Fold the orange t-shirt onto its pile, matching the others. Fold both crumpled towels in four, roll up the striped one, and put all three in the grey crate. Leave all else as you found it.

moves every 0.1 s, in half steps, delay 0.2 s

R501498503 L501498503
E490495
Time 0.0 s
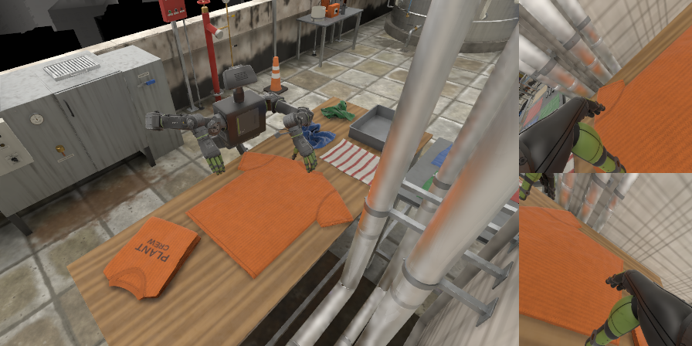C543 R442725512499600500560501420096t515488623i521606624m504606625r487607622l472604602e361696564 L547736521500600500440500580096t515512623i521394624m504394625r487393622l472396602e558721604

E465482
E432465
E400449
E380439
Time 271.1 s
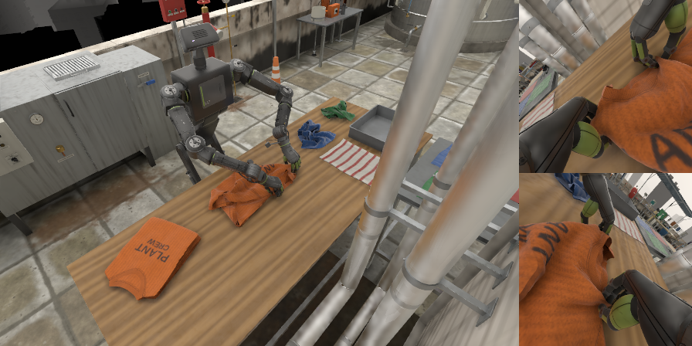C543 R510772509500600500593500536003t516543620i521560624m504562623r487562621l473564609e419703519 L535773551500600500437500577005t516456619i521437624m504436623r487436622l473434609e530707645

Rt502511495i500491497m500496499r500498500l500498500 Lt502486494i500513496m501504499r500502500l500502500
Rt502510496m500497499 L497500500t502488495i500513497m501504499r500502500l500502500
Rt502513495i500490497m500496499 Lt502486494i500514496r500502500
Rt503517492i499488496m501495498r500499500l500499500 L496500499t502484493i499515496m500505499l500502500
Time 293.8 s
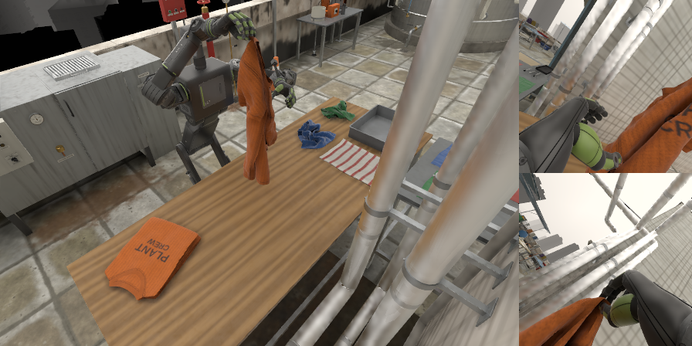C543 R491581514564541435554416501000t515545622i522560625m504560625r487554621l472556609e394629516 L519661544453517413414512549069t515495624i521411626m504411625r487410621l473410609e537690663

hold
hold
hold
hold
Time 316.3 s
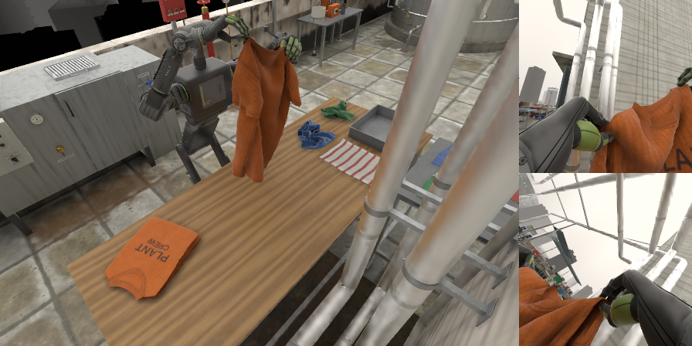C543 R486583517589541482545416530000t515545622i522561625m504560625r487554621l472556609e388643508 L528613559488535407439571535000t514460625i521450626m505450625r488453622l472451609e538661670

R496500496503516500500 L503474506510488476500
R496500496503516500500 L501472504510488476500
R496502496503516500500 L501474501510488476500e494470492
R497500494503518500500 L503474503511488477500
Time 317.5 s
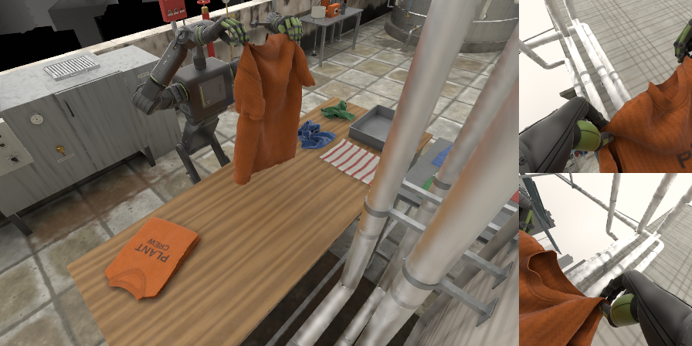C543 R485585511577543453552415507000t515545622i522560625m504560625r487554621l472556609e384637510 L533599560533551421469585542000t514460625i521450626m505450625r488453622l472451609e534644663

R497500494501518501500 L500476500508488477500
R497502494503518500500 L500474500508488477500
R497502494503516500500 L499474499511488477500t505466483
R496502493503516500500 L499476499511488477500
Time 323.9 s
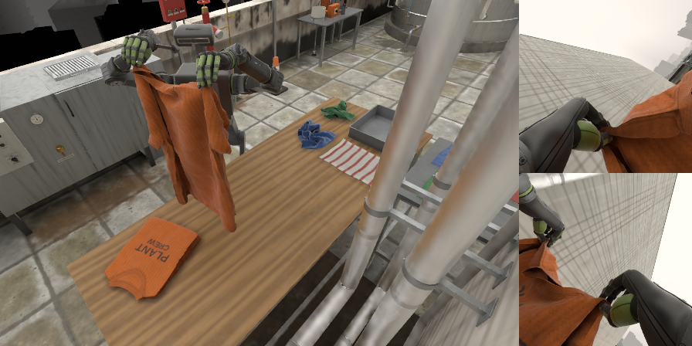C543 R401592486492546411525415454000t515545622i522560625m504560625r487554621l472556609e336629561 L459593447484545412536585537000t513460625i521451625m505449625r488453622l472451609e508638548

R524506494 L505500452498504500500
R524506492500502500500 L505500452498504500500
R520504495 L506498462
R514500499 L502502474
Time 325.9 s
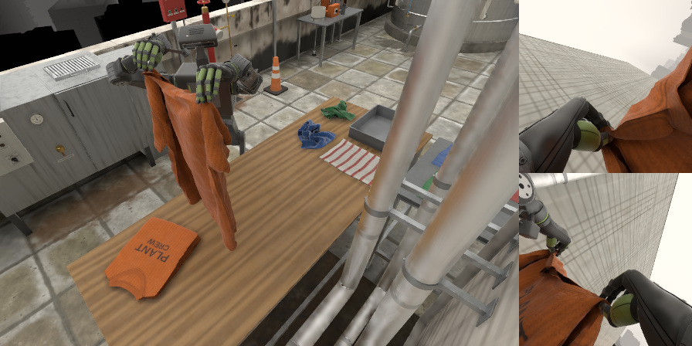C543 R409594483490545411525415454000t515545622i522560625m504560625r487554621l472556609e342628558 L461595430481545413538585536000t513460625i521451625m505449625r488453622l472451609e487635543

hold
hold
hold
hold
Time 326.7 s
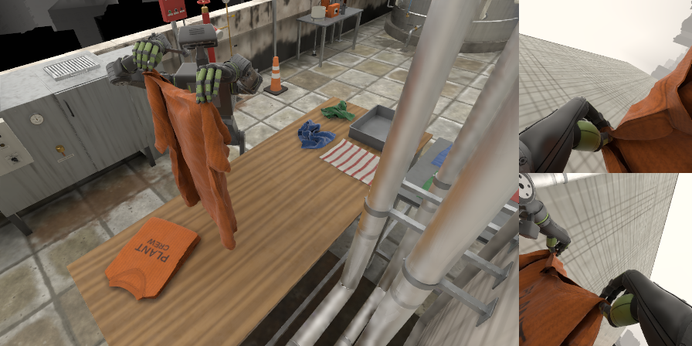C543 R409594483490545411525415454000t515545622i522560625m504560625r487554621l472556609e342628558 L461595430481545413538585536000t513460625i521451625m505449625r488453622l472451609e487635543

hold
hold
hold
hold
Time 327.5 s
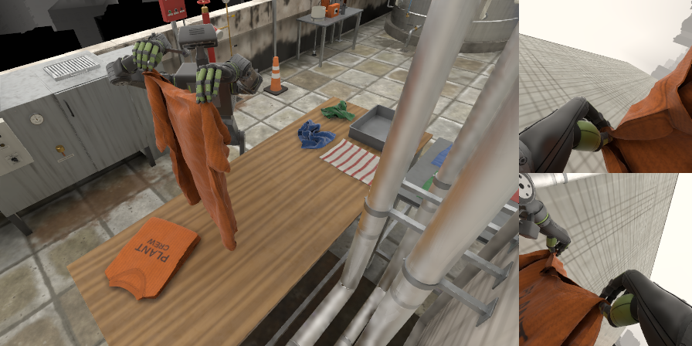C543 R409594483490545411525415454000t515545622i522560625m504560625r487554621l472556609e342628558 L461595430481545413538585536000t513460625i521451625m505449625r488453622l472451609e487635543

hold
hold
hold
hold
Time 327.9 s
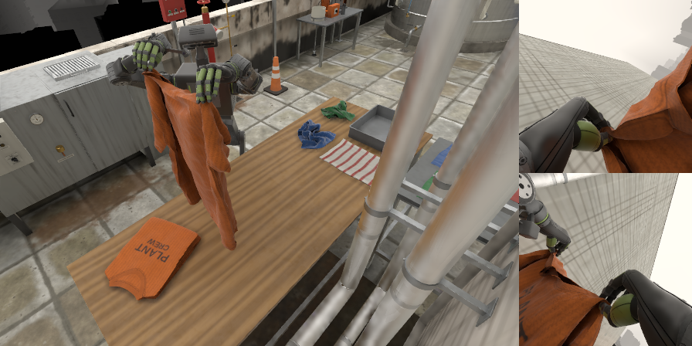C543 R409594483490545411525415454000t515545622i522560625m504560625r487554621l472556609e342628558 L461595430481545413538585536000t513460625i521451625m505449625r488453622l472451609e487635543

hold
hold
hold
hold
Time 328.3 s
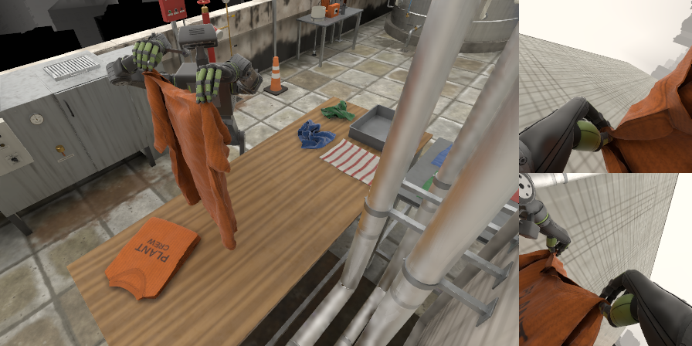C543 R409594483490545411525415454000t515545622i522560625m504560625r487554621l472556609e342628558 L461595430481545413538585536000t513460625i521451625m505449625r488453622l472451609e487635543

hold
hold
hold
hold
hold
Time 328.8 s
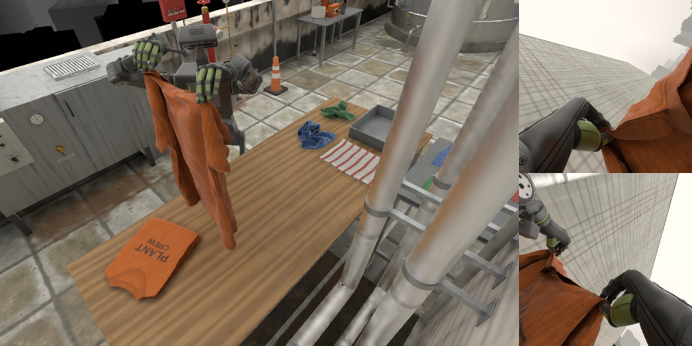C543 R409594483490545411525415454000t515545622i522560625m504560625r487554621l472556609e342628558 L461595430481545413538585536000t513460625i521451625m505449625r488453622l472451609e487635543

hold
R499500504 L499500508
R499510504 L499512508
R499526506 L503528507502500500500
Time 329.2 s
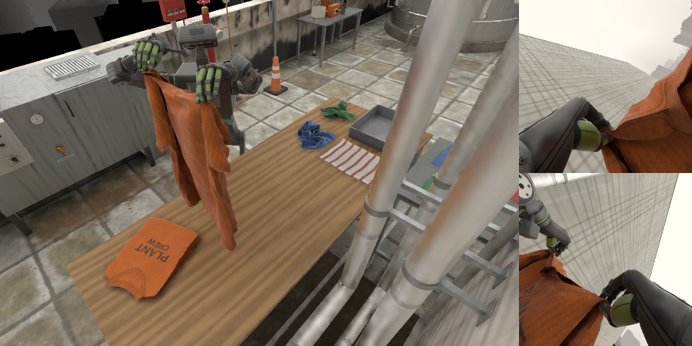C543 R409594483490545411525415454000t515545622i522560625m504560625r487554621l472556609e342628558 L461595430481545413538585536000t513460625i521451625m505449625r488453622l472451609e487635543

R502544509502500500500 L507546505
R504556509 L506556509502500498500
R506556511504500499500e489520494 L508558512e560538503
R508554514e493516495 L509554516502502500500
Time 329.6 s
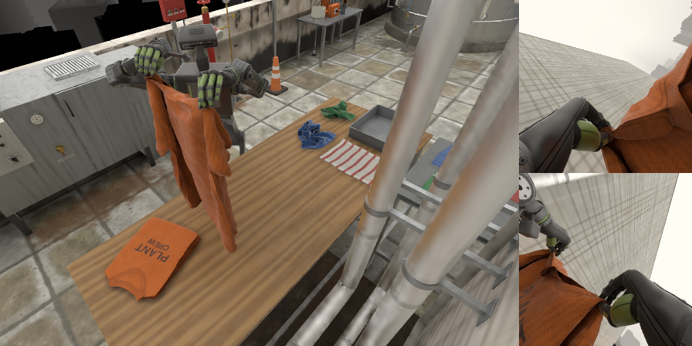C543 R409600484490546412525415453000t515545622i522560625m504560625r487554621l472556609e340631557 L462600431481546413538585537000t513460625i521451625m505449625r488453622l472451609e495641541

R513548519506500499500 L512550521504502501500
R516546521508500500500 L514546523504500499500
R520544524508498500500 L518546526504500499500
R523544527508498500500 L523544529504500499500
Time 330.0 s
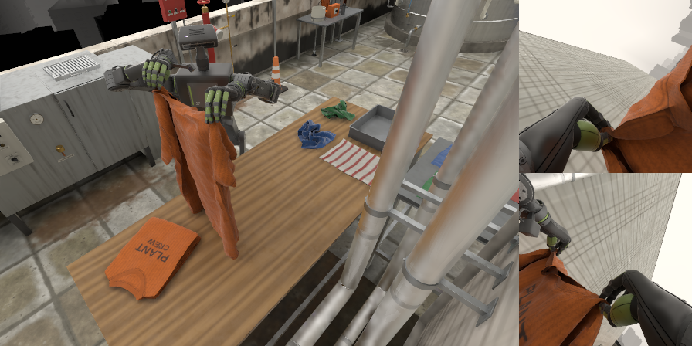C543 R411612486491548413524416451000t515545622i522560625m504560625r487554621l472556609e338635555 L464613433481548414538584538000t513460625i521451625m505449625r488453622l472451609e508649543

R527542529508498500500 L527542531504500499500
R529540532508498500500e516502493 L528540534504500499500
R530538536508498500500 L530540536504500499500
R533536539508500500500 L531538538504502499500
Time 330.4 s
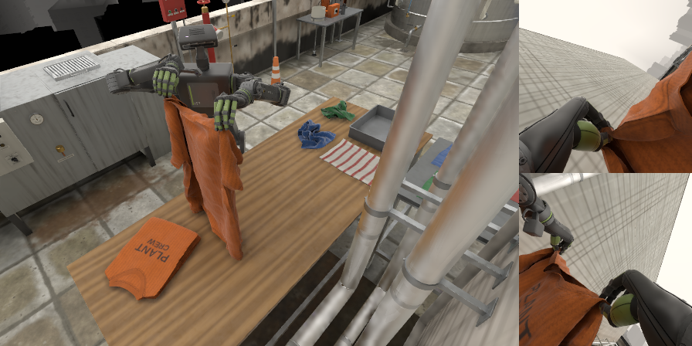C543 R417624492492554416525420446000t515545622i522560625m504560625r487554621l472556609e341637553 L471625439482551416539582541000t513460625i521451625m505449625r488453622l472451609e522656549

R535538539508500500500 L533536541504502499500
R535538539508498500500 L535536539504500499500
R533538539508498500500 L533538539506500499500
R533536539506498499500 L531538540e539514540
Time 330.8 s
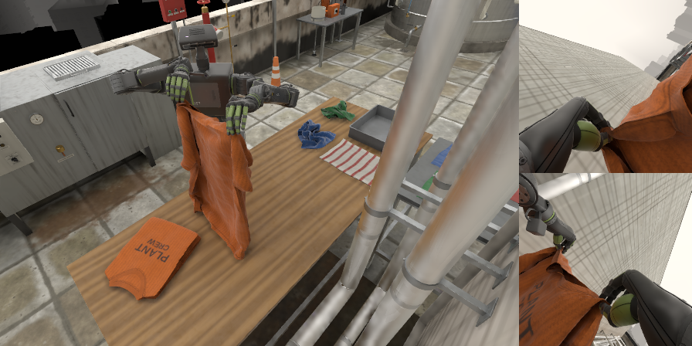C543 R425633500493559420525423441000t515545622i522560625m504560625r487554621l472556609e347637551 L479634447482553417540581543000t513460625i521451625m505449625r488453622l472451609e532662556

R533538539506498499500 L533538541504500499500
R533538539508498500500e538502491 L533538539504500499500
R531538538508500500500e538502491 L530540536504500499500
R530538536508500500500e538506491 L528540534504500499500
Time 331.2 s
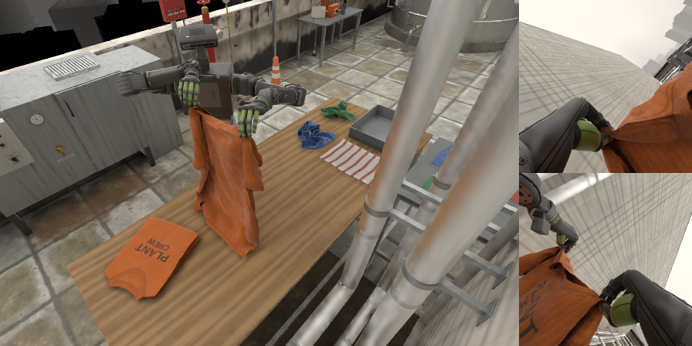C543 R433642508495563423525426438000t515545622i522560625m504560625r487554621l472556609e355638549 L487643455483556419540579546000t513460625i521451625m505449625r488453622l472451609e541665566

R528542534508498500500e536504494 L528540534504500499500
R529540532508498500500e531484506 L526540533504500499500
R529538532508498500500e532468514 L526540533504498499500
R528538534508498500500e534474513 L528540534
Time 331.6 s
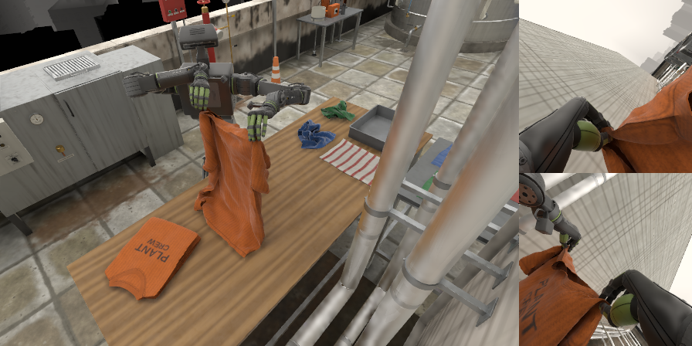C543 R441652515496568427526430433000t515545622i522560625m504560625r487554621l472556609e362637548 L494652462483559421540578549000t513460625i521451625m505449625r488453622l472451609e547669575

R528540534508498500500e539476511 L528538534502500498500
R528540534506498499500e540472516 L527542531504498499500
R529538532506498499500e543466522 L527540531504498499500
R527540531508498500500e544470525 L526542533
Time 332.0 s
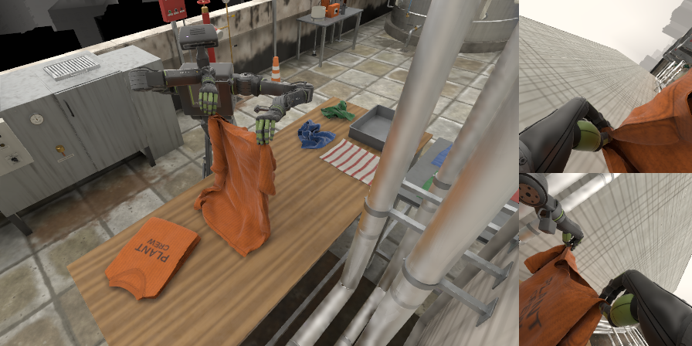C543 R447660521497572431527434430000t515545622i522560625m504560625r487554621l472556609e368633550 L500661468484560422540576551000t513460625i521451625m505449625r488453622l472451609e550670582

R526538533508498500500e544488514 L526540533504498501500
R528540534508498500500e547510501 L526542533
R529540532508498500500e547520497 L524540533504500499500
R529542532508500500500e547522497 L527540531504498499500
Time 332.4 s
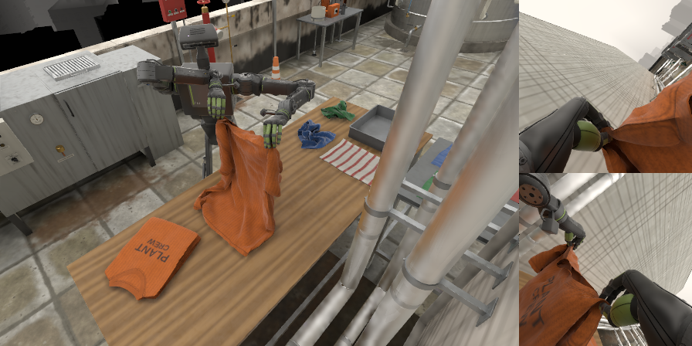C543 R453669528498575434528437427000t515545622i522560625m504560625r487554621l472556609e377627554 L507670475486562423540575553000t513460625i521450625m505449625r488453622l472451609e554672592

R528542534508498500500e547522499 L526540533504498499500
R527538531506498499500 L524538533
R522530526506498499500 L517532528502498498500
R515522519 L511522518
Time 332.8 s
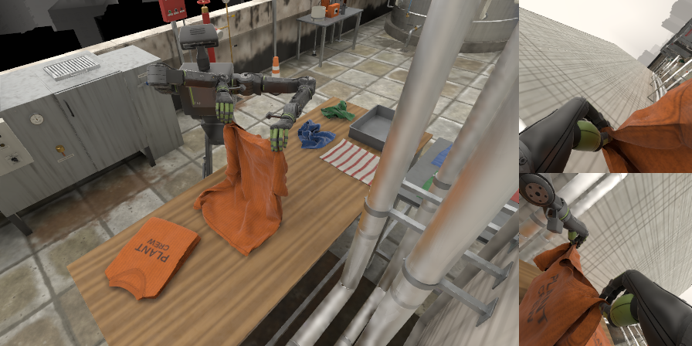C543 R461680536498580440529443423000t515545622i522560625m504560625r487554621l472556609e389633554 L514681483487565425539573556000t513460625i521450625m505449625r488453622l472451609e556672603

R506510511502500498500 L502510511
hold
hold
hold
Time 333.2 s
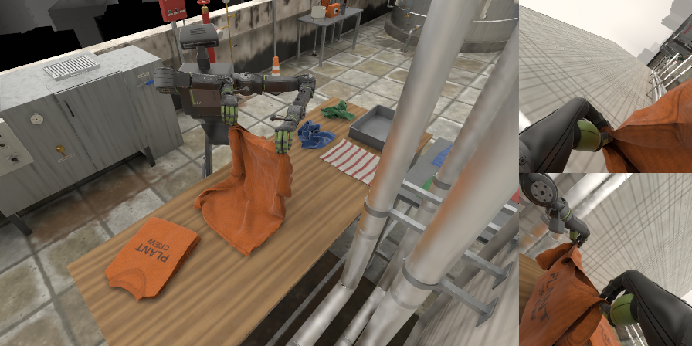C543 R464685539499581442529444422000t515545622i522560625m504560625r487554621l472556609e392635554 L518685486488566425539572557000t513460625i521450625m505449625r488453622l472451609e556671606

hold
hold
hold
hold
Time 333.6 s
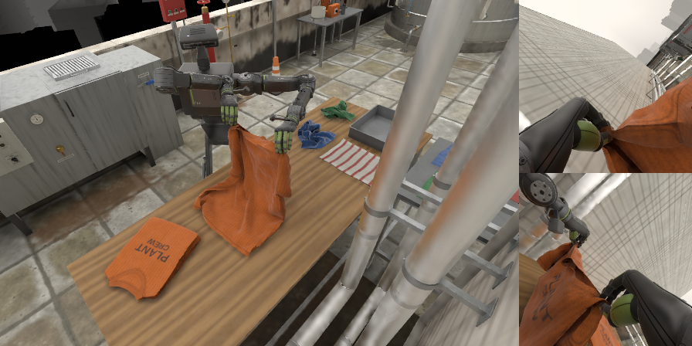C543 R464684539499581442528444422000t515545622i522560625m504560625r487554621l472556609e392635554 L517685486488566426539572557000t513460625i521450625m505449625r488453622l472451609e556671606

hold
hold
hold
hold
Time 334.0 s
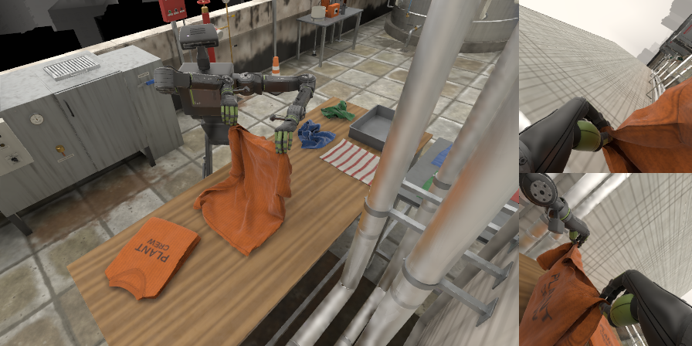C543 R464684539499581442529444422000t515545622i522560625m504560625r487554621l472556609e392635554 L517685486488566426539572557000t513460625i521450625m505449625r488453622l472451609e556671606

hold
hold
hold
hold
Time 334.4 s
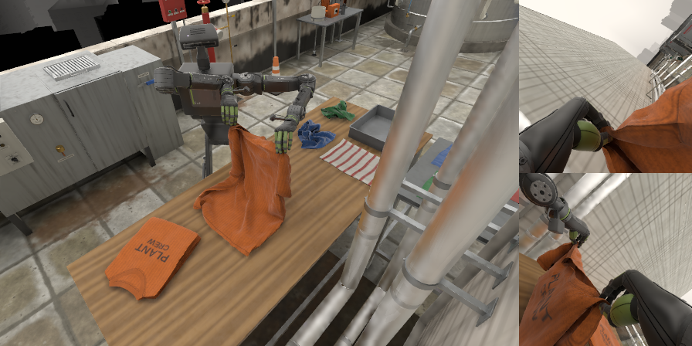C543 R464684539499581442529444422000t515545622i522560625m504560625r487554621l472556609e392635554 L517685486488566426539572557000t513460625i521450625m505449625r488453622l472451609e556671606

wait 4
R496498501 L492498500 B499501501
R492498500 L488498498
R490498498 L486496497500502500500 B498502502
R488498498 L485496495 B498503502
R486498497500502500500 L483496495 B497504503
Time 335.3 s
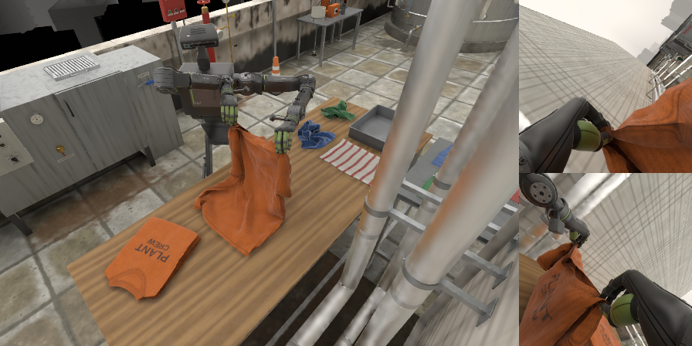C543 R464684539499581442529444422000t515545622i522560625m504560625r487554621l472556609e392635554 L517685486488566426539572557000t513460625i521450625m505449625r488453622l472451609e557672606

R485498495 L479498494 B497505504
R483498493500502500500 L475498491500502500500 B496505504
R481496492500502500500 L474498489 B496506504
R477496491500502500500 L472498486 B495507505
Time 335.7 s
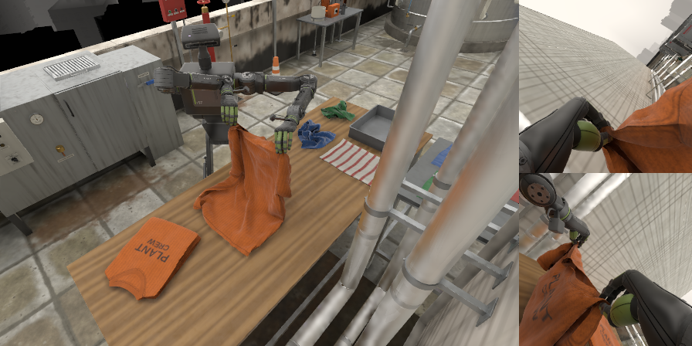C543 R464685539499581442529444422000t515545622i522560625m504560625r487554621l472556609e392635554 L517685486487566426539572557000t513460625i521450625m505449625r488453622l472451609e558672605

R473498490500502500500 L470496486500502500500 B494507506
R474498488500502500500 L468496485 B494507506
R472498488500504500500 L466496485498502500500 B494508507
R470498485e478494499 L463498482 B493509507
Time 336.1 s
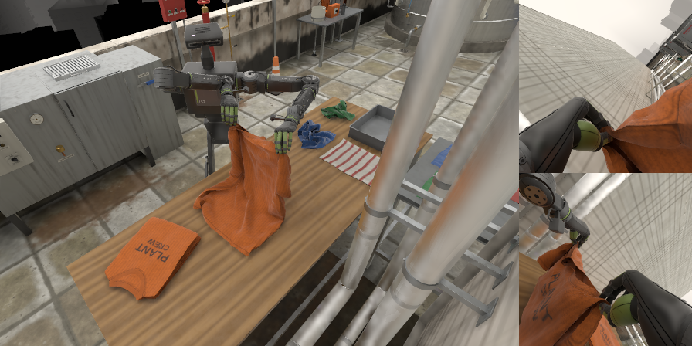C543 R464685539499581442529445422000t515545622i522560625m504560625r487554621l472556609e392634554 L517685485487566426539572557000t513460625i521450625m505449625r488453622l472451609e561673605

R471498485500502500500 L464498480500504500500 B493510508
R468496487500504500500 L461498481 B493510508
R465496483500504500500 L460496478500502500500 B492511508
R463498483500504500500 L456498477500504500500 B491511508
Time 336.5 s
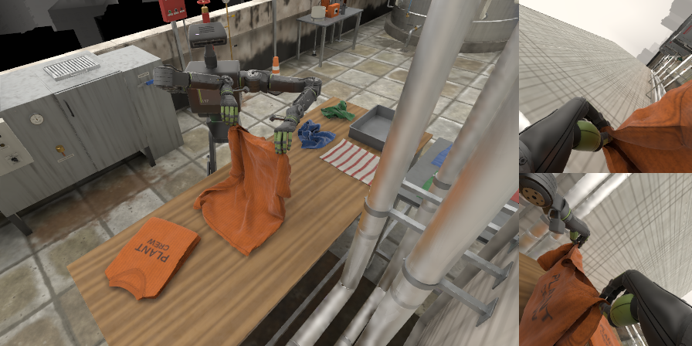C543 R464684539499581442529445422000t515545622i522560625m504560625r487554621l472556609e391634555 L517685485488566426539572557000t513460625i521450625m505449625r488453622l472451609e565675603

R461498482500504500500 L454496476498504500500 B491512509
R461498482500504500500 L455496476498504500500e486506459 B491512510
R461498482500504500500 L455498476500504500500e485500457 B491512510
R460498481500504500500e463498500 L454496473500504500500e483504456 B491512510
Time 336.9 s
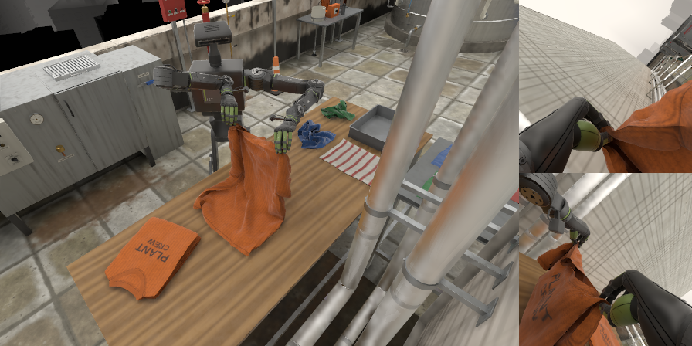C543 R464684539499582442529445422000t515545622i522560625m504560625r487554621l472556609e391634556 L517686486487566426539572557000t513460625i521450625m505449625r488453622l472451609e568677601

R458498480500504500500 L449498473500504500500 B490513510
R458494480498504499500 L450494473498504499500 B490513510
R458498479500504500500 L452498473 B490513511
R456498478500504500500 L451496470500504500500 B490513511
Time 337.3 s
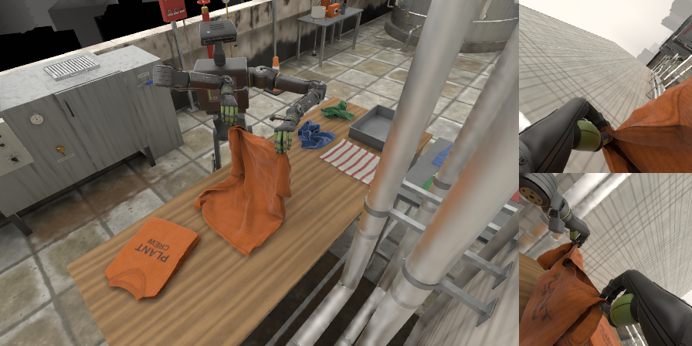C543 R464684539499581442529444422000t515545622i522560625m504560625r487554621l472556609e390634559 L517685486487566426539572557000t513460625i521450625m505449625r488453622l472451609e570679600

R455498477500504500500 L448496471 B490514511
R457498478500504500500e457500503 L449496471500504500500 B490514511
R457498477500504500500e458500505 L449498470500504500500 B489514511
R457496479500506500500e456502504 L448496472498504499500 B489514510
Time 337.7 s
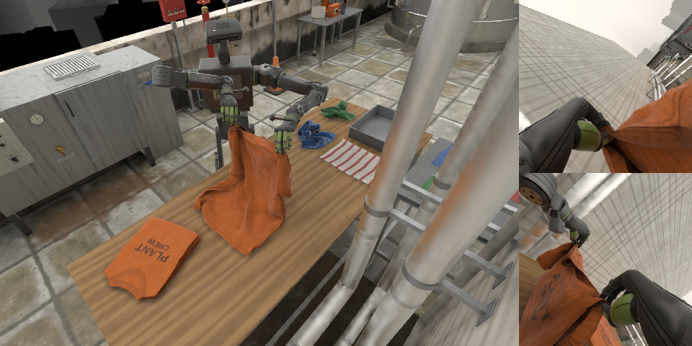C543 R464685538499581442529445422000t515545622i522560625m504560625r487554621l472556609e388635560 L517685485488566426539572558000t513460625i521450625m505449625r488453622l472451609e572680599

R454496480e456506505 L448496473498504499500 B490514510
R456496480498504499500e456506505 L449496471500504500500 B490513511
R455498477500504500500e457508507 L449498470500504500500 B490513511
R457498477500504500500e457508507 L449496472498504499500 B490513511
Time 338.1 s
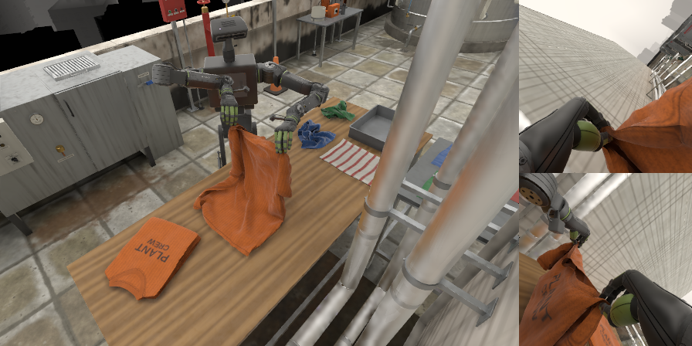C543 R464684539499581442529444422000t515545622i522560625m504560625r487554621l472556609e387635566 L518685486488566426539572558000t513460625i521450625m505449625r488453622l472451609e573681599

R459496480500504500500e460510508 L451496472498504499500 B490513510
R460498482500504500500e460508510 L453496472500504500500 B490513510
R460498481500504500500e459508509 L452498474500504500500 B490513510
R461498479500504500500e459510509 L454496474500504500500 B491512510
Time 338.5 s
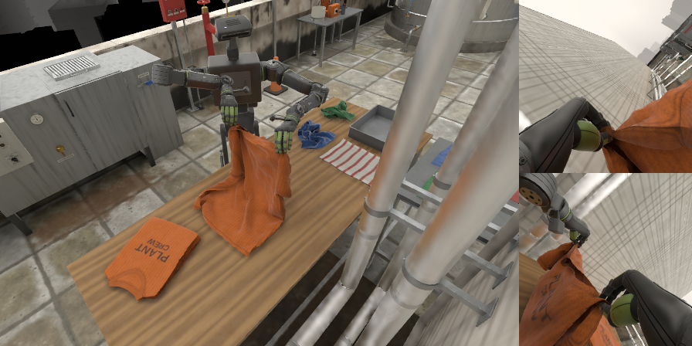C543 R464685539499581442529445422000t515545622i522560625m504560625r487554621l472556609e385637570 L517685485488566426539572557000t513460625i521450625m505449625r488453622l472451609e572681599

R461498479500504500500e461510509 L456496475500504500500 B491512509
R460498481500504500500e460510511 L456498476 B491511509
R463498484498504499500e466510511 L458498477498504499500 B492511509
R467498485498504499500e469510510 L461498480 B492510509
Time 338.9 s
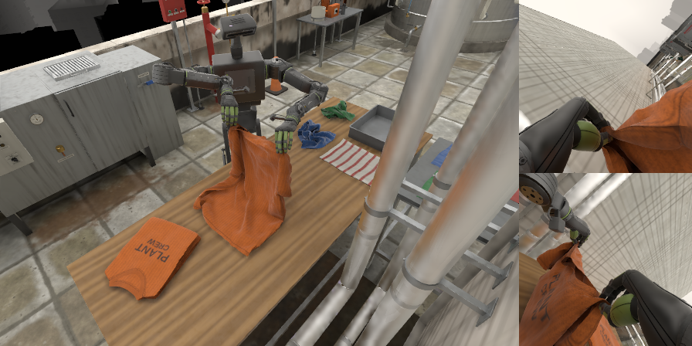C543 R464684538499582442529445422000t515545622i522560625m504560625r487554621l472556609e384639575 L518685486488566426539572558000t513460625i521450625m505449625r488453622l472451609e571680600

R470498484e469508510 L464496479500502500500 B492510508
R471496486500502500500 L465496481500502500500 B493510507
R470496488500504500500 L467494482500504500500 B494509507
R475500488 L470500483 B494508507
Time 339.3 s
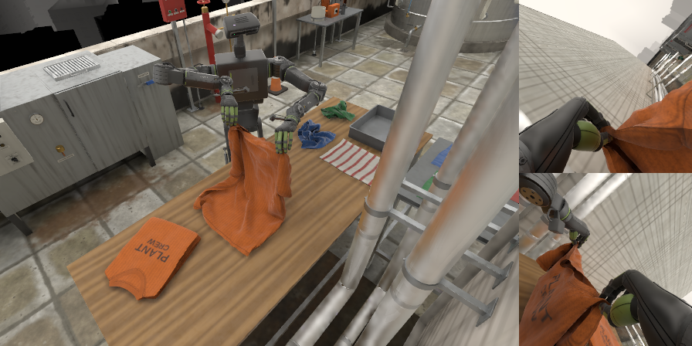C543 R464684539500581441529444422000t515545622i522560625m504560625r487554621l472556609e383640580 L518685486488566426539572557000t513460625i521450625m505449625r488453622l472451609e570679601

R478500487500502500500 L472498484498502499500 B494508506
R477498488500502500500 L473498487 B494507505
R479496492500502500500 L479496489500502500500 B495506505
R482496495500502500500 L479496492 B496506505
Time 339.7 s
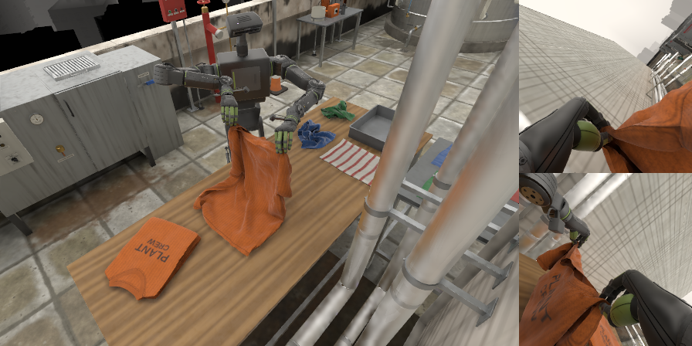C543 R465685538499581442529444422000t515545622i522560625m504560625r487554621l472556609e382642582 L518686485488566426539572557000t513460625i521450625m505449625r488453622l472451609e568678602

R485498494500502500500 L481498493 B496505504
R488498494 L486500493500502500500 B497504503
R489498494 L488498494 B498504503
R490496497500502500500 L490496497 B498503502
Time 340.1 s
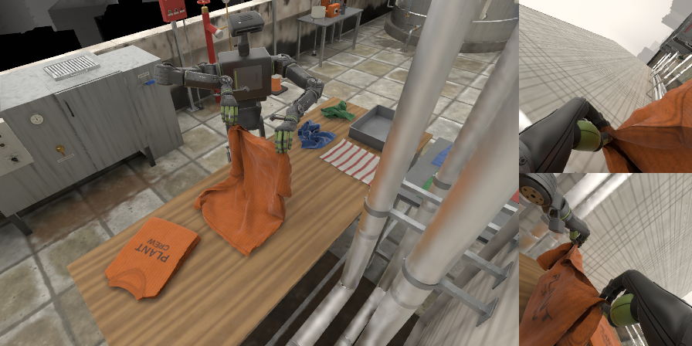C543 R464685539499581442529444422000t515545622i522560625m504560625r487554621l472556609e381644585 L518686486488566426539572558000t513460625i521450625m505449625r488453622l472451609e566676603

R496498500 L494498499 B498502502
R497496501 L495496502
hold
hold
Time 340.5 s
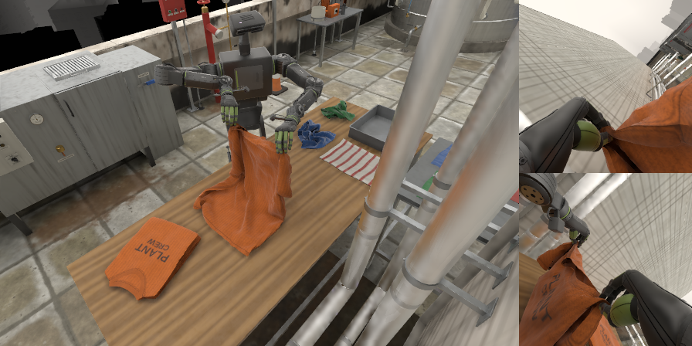C543 R465684539499581442529445422000t515545622i522560625m504560625r487554621l472556609e382644586 L518685486488566426539572558000t513460625i521450625m505449625r488453622l472451609e566675604

hold
hold
hold
hold
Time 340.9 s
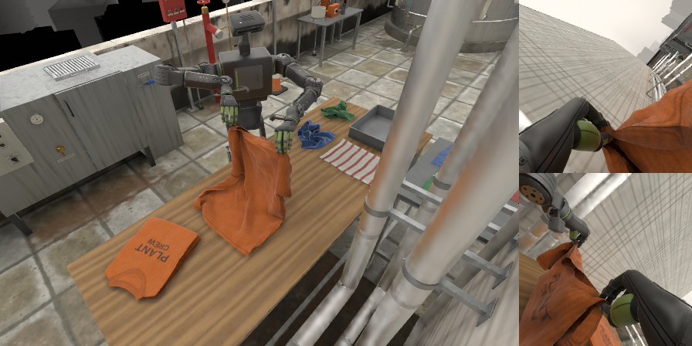C543 R464685538499581442529445422000t515545622i522560625m504560625r487554621l472556609e382644586 L518685485488566426539572558000t513460625i521450625m505449625r488453622l472451609e566675604

hold
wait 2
R507506508 L506506510
R514516516503502499500 L513516518503502499500
R524528527504502500500 L523528526504502500500
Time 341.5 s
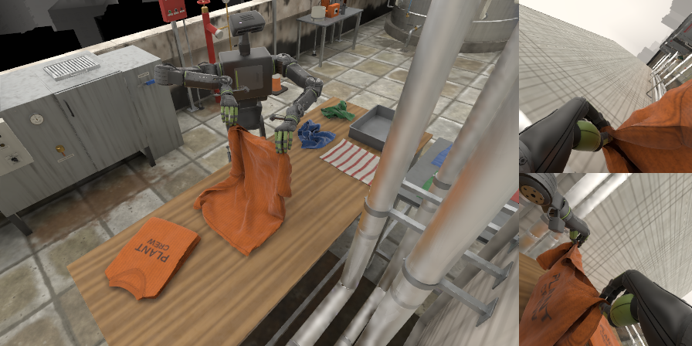C543 R464684538499581442529445422000t515545622i522560625m504560625r487554621l472556609e382644586 L518685486488566426539572558000t513460625i521450625m505449625r488453622l472451609e566675604

R531536532504502500500 L529534531504502500500
R534540534504504500500 L531542535505504498500
R532540533504504500500e555506473 L531540535505504498500
R531540532504502500500e556510475 L530540534505504498500
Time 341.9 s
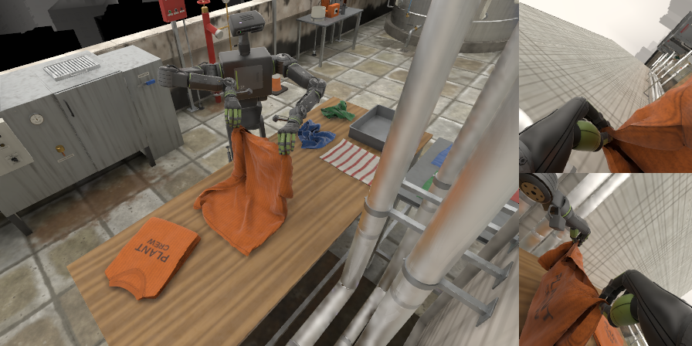C543 R469692544499583444528447420000t515545622i522560625m504560625r487554621l472556609e391646580 L523693491488569428540570560000t513460625i521450625m505449626r488453622l472451609e573679608

R530540534504502500500e556516475 L527540535505504498500
R530540534504504500500e554516474 L527540535505502498500
R530540534504504500500e555518477 L528542533507502499500
R531540532504502500500e558526481 L530538534507504499500
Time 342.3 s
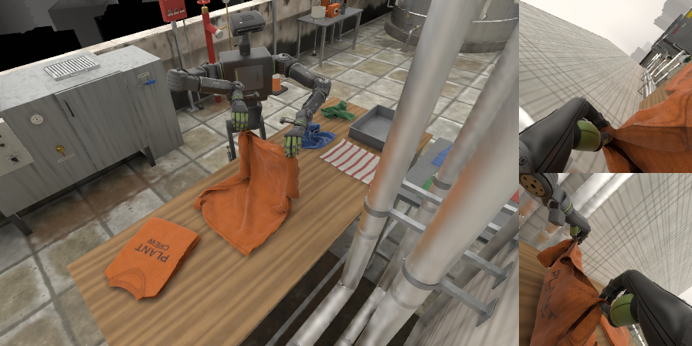C543 R475700550498585447526449418000t515545622i522560625m504560625r487554621l472556609e400647576 L529701497487571431543567561000t513460625i521450625m505449626r488453622l472451609e579680613

R531540532504502500500e557528483 L530538534
R528540533505504498500e555528486 L528538533504502500500
R528540533505504498500 L526542532507504499500
R528540533504502500500 L526540532505504498500
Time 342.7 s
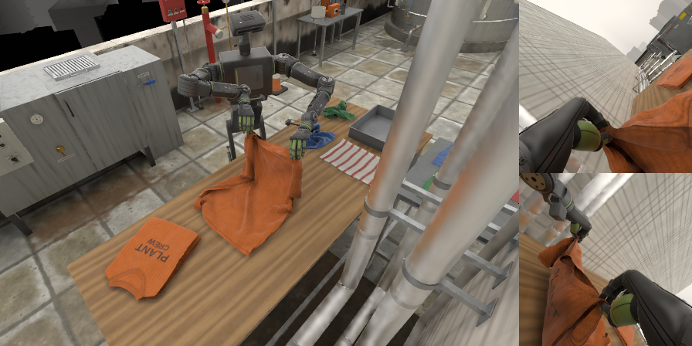C543 R482709557497586450524452416000t515545622i522560625m504560625r487554621l472556609e413652572 L536710504486574434544564563000t513460625i521450625m505449626r488453622l472451609e585682618

R529540531504502500500 L528538533505504498500
R529542531504502500500 L528542533505504498500
R528540533504502500500e553532499 L527538530505502498500
R528540533504502500500e554536504 L526540532507502499500
